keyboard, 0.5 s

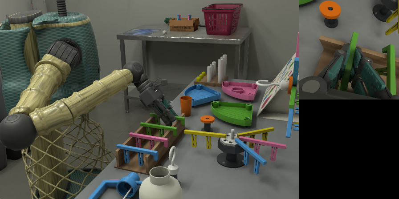R 55 549 1205, 59 76 -27, -41 -1 -91, 10. Camera 615, -2 36 93, 100 5 0

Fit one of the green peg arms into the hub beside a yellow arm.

> d18 r76 s12 e7 x10
